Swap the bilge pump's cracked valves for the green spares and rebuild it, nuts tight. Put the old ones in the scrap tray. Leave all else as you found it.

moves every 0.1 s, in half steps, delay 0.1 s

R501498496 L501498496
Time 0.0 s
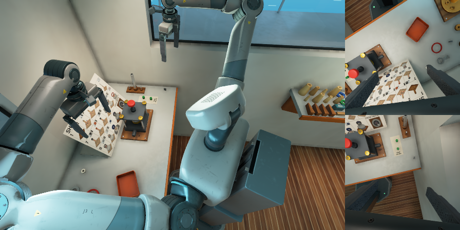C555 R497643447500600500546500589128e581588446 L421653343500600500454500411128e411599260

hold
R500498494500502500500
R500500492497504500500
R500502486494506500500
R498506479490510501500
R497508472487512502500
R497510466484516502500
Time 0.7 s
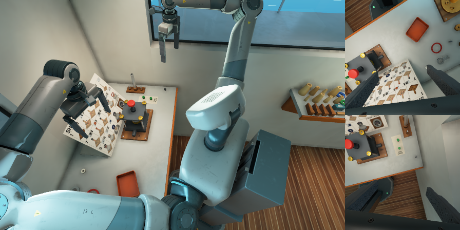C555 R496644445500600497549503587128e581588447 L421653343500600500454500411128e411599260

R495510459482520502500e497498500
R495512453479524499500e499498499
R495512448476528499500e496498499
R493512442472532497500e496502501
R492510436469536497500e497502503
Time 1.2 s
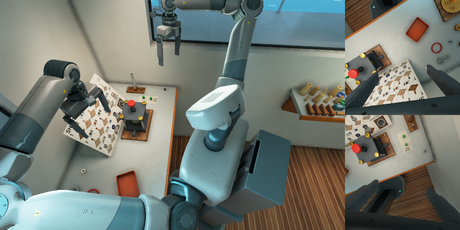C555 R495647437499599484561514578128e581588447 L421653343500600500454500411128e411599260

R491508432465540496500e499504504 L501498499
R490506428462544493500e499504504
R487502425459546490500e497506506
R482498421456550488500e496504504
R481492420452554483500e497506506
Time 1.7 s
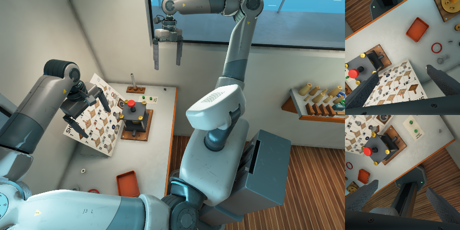C555 R493648424495592461580527553128e582589447 L421653343500600500454500411128e411599260

R478486420449560481500e499506504
R474480421446562475500
R470474422442566471500
R464468428439568465500
R460462435435570461500
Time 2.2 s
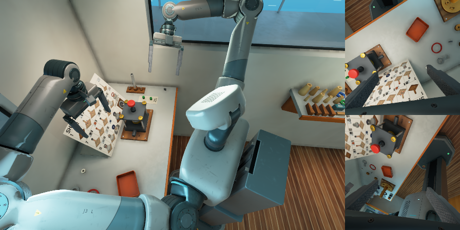C555 R487645408485573433598521501128e583590448 L421653343500600500454500411128e411599260

R454456444432572455500
R450452454428574451500
R445450465425574445500
R439448479422576440500
R433450493418574436500
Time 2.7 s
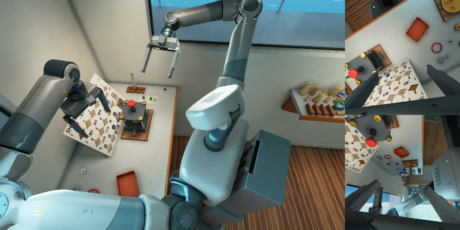C555 R479638400469547418589484457128e584592449 L421653343500600500454500411128e411599260

R428452508415574433500
R424456523415574430500
R422462536413572428500
R424468546415570427500e506498497
R427476551416570428500e506500497
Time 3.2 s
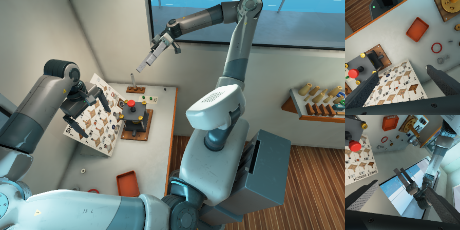C555 R464629403443520420541423451128e584592449 L421653343500600500454500411128e411599260

R430484557419568431500e508496494
R434490561422568434500e510490490
R441494563423568435500e508486486
R448496561425568440500e510482482
R457496561427568443500e510478479
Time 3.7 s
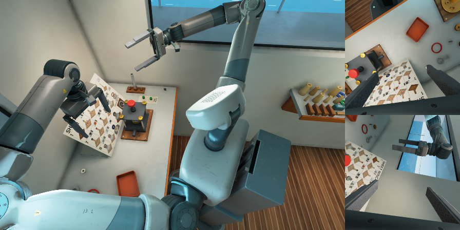C555 R451627415419515443485401495128e586590447 L421653343500600500454500411128e411599260

R466496560429568447500e513476476
R475496560430568454500e511476474
R485494558430570457500e514474472
R495492557430572462500
R506486554430574468500
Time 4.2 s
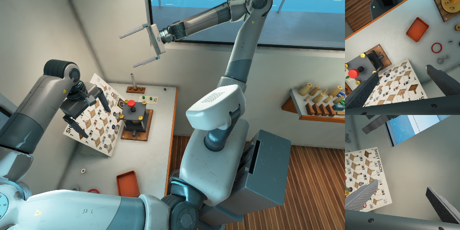C555 R445627427407525474465422552128e589586442 L421653343500600500454500411128e411599260

R516478547431574474500e518472465
R524470538429574481500e521472462
R534460525431574488500e521472459
R541446510431574493500e525472457
R551432488431572502500e529472453
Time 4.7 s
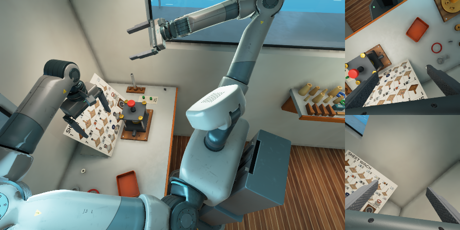C555 R448622436407535507492461592128e594581435 L421653343500600500454500411128e411599260

R561420464431568508500e534474449
R573410437431566513500e541476442
R586408413434562516500e545478437
R600412390436558519500e550482435
R612424378439554519500e553486435
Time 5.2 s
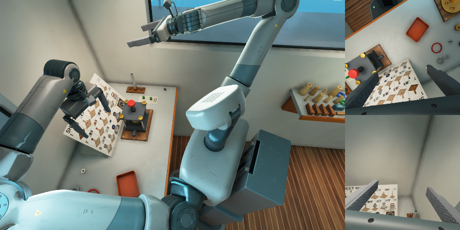C555 R461606427413539531536507593128e602576425 L421653343500600500454500411128e411599260

R625440370445552519500e556490435
R633456373452548517500e556496437
R639472379463542514500e555502442
R639484387476536510500e551506449
R638492397493528504500e548510457
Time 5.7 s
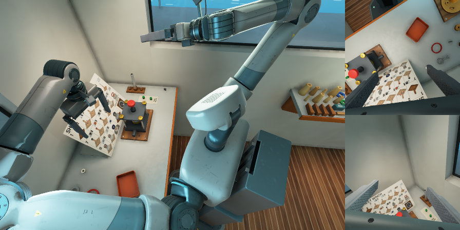C555 R487596402422541547562542566128e615575410 L421653343500600500454500411128e411599260

R632494409507518499500e542512466
R624494417520508491500e537516474
R617494427531500486500e532518484
R610492434541494481500e527518490
R604492443547490478500e524518496
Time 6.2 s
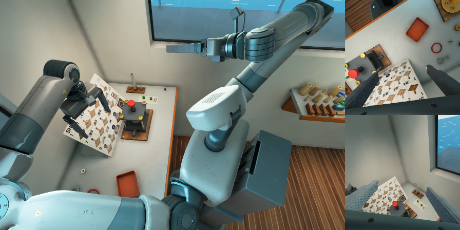C555 R509595387427538556568534565128e622577404 L421653343500600500454500411128e411599260

R599492448551486474500e521518501
R596494454552486473500e518518504
R593496460552486473500e517518506
R590498465552488476500e517518506
R586500470551488474500e517518506
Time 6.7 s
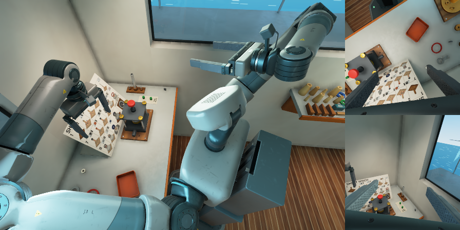C555 R528594378427530562565500576128e626581404 L421653343500600500454500411128e411599260

R583500475549490476500e514518506
R578502478547492476500e513516504
R575504481544494478500e511514506
R571506485541496481500e513514504
R566508487537496483500e511514506
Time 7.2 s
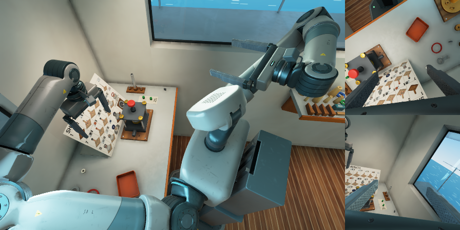C555 R544595374427521565557466575128e630585405 L421653343500600500454500411128e411599260

R562508491535498484500e510514504
R557508494531498486500e510514504
R549506495530500487500e509510503
R545506497525500489500e507508504
R540506497524500490500e506508503
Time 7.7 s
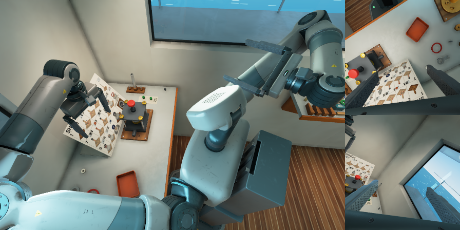C555 R555596372428513568552445566128e632588406 L421653343500600500454500411128e411599260

R535504496520500491500e506508503
R530504498516500493500e504508501
R524504498511502494500e503504500
R518502498510502496500
hold
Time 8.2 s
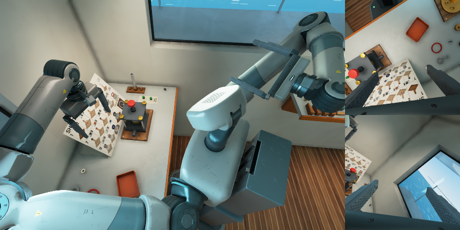C555 R561597372428508569548434558128e633590406 L421653343500600500454500411128e411599260

R507500496
hold
R503500497
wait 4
R504498496
hold
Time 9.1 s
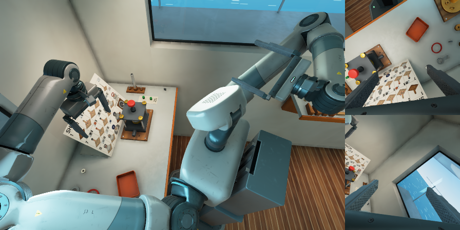C555 R562598372429508570548433557128e633590406 L421653343500600500454500411128e411599260

hold
hold
hold
B500497500
B498487500
B496471500
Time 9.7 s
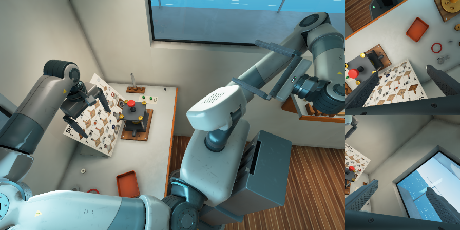C555 R562597372429508570548433557128e634590406 L421653343500600500454500411128e411599260

B494456500
B493445500
B492441500
B492443501
B493451501
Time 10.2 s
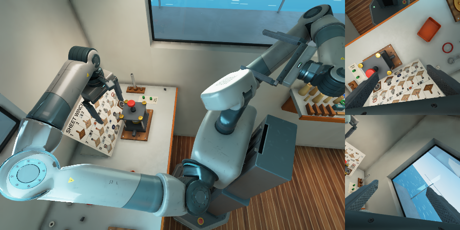C555 R575598391429508570548433557128e646590425 L435653362500600500454500411128e424599279

R494496486 B495464500
B497480500
hold
hold
hold
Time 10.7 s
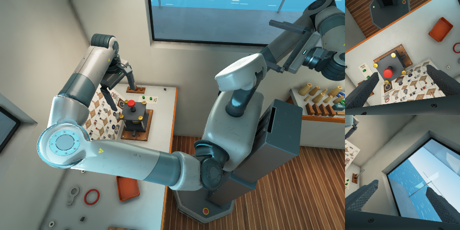C555 R585598405429508570548433557128e656589437 L444653375500600499455499411128e433600291

hold
hold
hold
hold
hold
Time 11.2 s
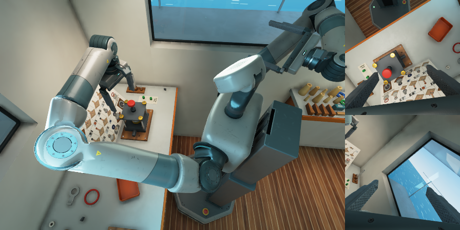C555 R584597404429508570548433557128e655590438 L443653375500600500455500411128e433599291

hold
L476518516
L451538536
L427564549
L418586549500500500460e473556538
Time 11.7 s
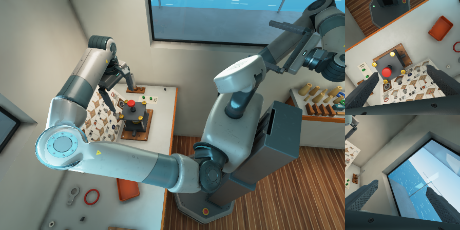C555 R584597404429508570548433557128e655590438 L441655376500600500455500411128e432601293

L428608536501500501460e470562527
L446626523501500501460e470566516
L468638513501500501460e469572509
L482644507501500501460e470576507
L490636507501500501483e475570506
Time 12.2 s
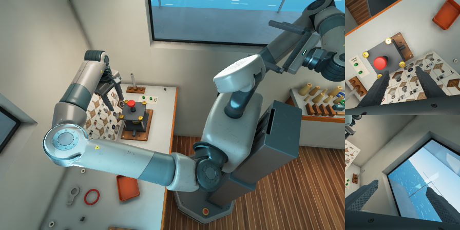C555 R584597404429508570548433557128e656590438 L428675384501600500455500411055e427613299

L496620504
L500582503
L501546501
hold
hold
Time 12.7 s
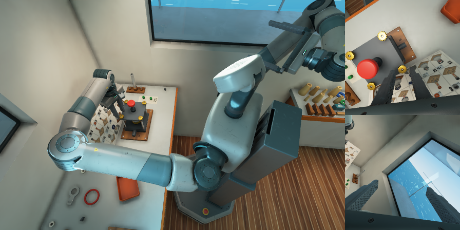C555 R584597404429508570548433557128e656590438 L426697385500600500455500411038e423624300

hold
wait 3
L501496496
hold
hold
L503516497
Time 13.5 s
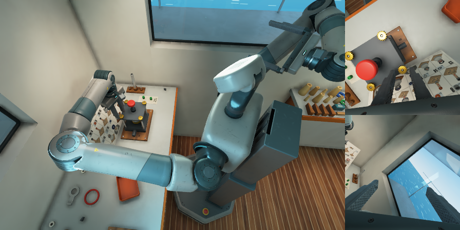C555 R584597404429508570548433557128e656590438 L426697385500600500455500411038e423624300

L504532496
L504540496
L503534497
hold
hold
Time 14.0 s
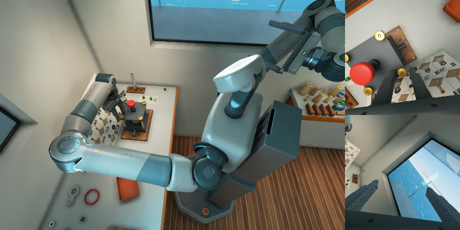C555 R584597404429508570548433557128e656590438 L427702385500600500455500411038e422627300

L501502499
hold
L501500499500500500462
hold
hold
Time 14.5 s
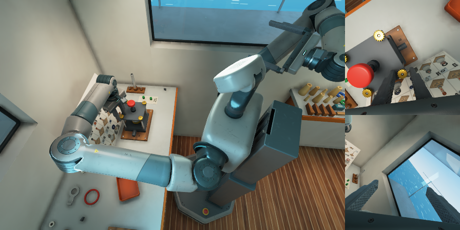C555 R584597404429508570548433557128e656590438 L427704385500600500455500411025e422628300

hold
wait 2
L500498497500454500500
L500498497500408500500e506480503
L500498497500368500500
L500498497500350500500
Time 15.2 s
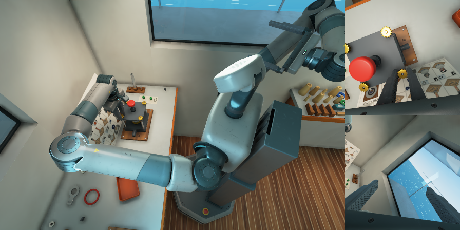C555 R584597404429508570548433557128e656590438 L427704385500600500488500401025e422626300

L500498497500344500500e510468504
L501498496500350500511
L501498496500390500500
L501498496500434500500
hold
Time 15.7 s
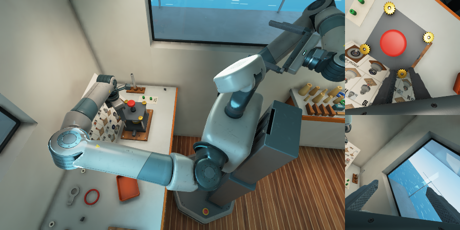C555 R584597404429508570548433557128e656590438 L427704385500600500565500424036e424621301

L499498496
L490498487
L479498476
L472498469
L469500469500500500494
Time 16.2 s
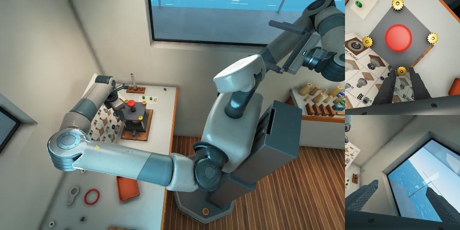C555 R584597404429508570548433557128e656590438 L425704383500600500571500429036e424621300

L472500480
L475500497500502500471
L480498526
L489498551e505500552
L508498564500500500500
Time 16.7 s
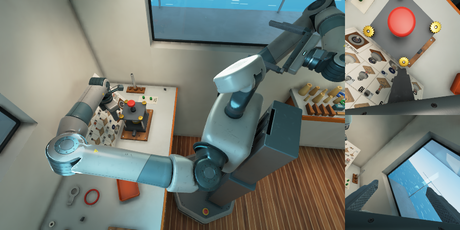C555 R584597404429508570548433557128e656590438 L420704382500600500570500429000e423622297

L529498565
L551498545
L562498525
L551498508
L531498500
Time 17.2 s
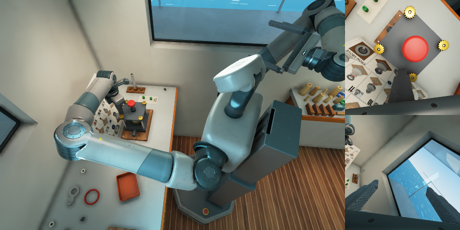C555 R584597404429508570548433557128e656590438 L426704392500600500570500429000e424622308

hold
L506498497
hold
hold
L499498490
L496498482
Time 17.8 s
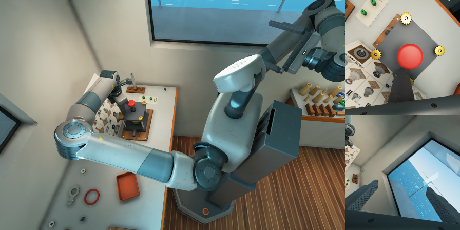C555 R584597404429508570548433557128e656590438 L429704392500600500570500429000e425621308

L480498478
L466498472
L454498461
L452498447
L471498429
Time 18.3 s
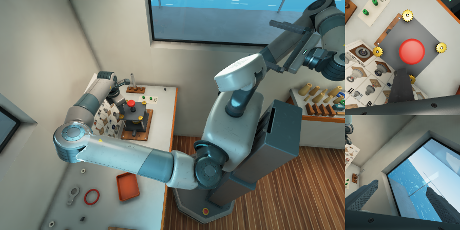C555 R584598405429508570548433557128e656589437 L424704390500600502570501429000e423622303

L507498431e500488458
L541498442
L568498466
L564498501
L555498529
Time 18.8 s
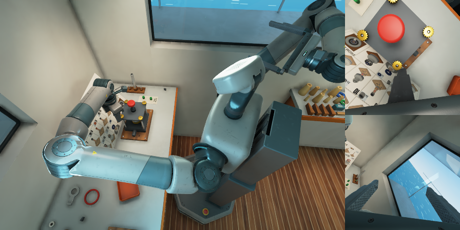C555 R584597402428507570548433557128e655590437 L427703378499600500571501429000e424620296

L534498551
L507498558
L479498555
L455498551
L434498530
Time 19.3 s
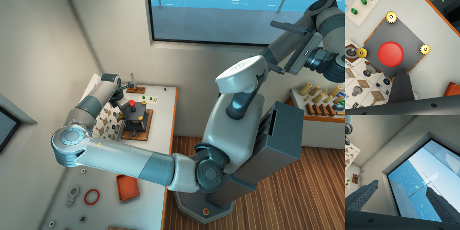C555 R585597403429507570548433557128e656590438 L433703386502600499570497429000e424620303

L432500492
L449500458
L467500434e497494449
L502500432
L535500439
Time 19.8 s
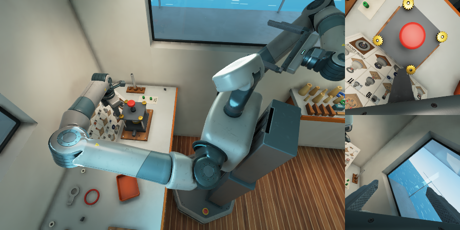C555 R583597404429508570548433557128e655589437 L421703387500600502571502429000e423622302

L559500460
L564500495
L554498528
L544498549
L517498559
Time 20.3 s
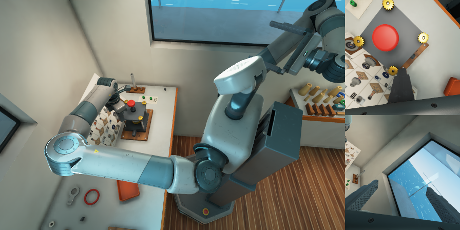C555 R584597403429507570548433557128e655590438 L431703381500600499570499429000e424619299

L489498557
L459500547
L438500529
L433500493
L443500464e496500470
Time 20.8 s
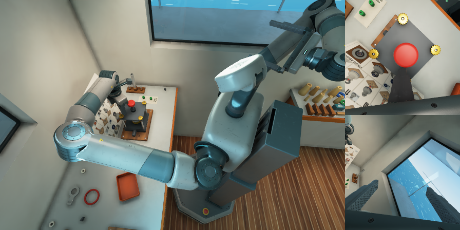C555 R585598405429508570548433557128e656590438 L428703391502600501570499429000e424622306

L461500439
L494500432
L507500442
L511500455496502499536
L498500476
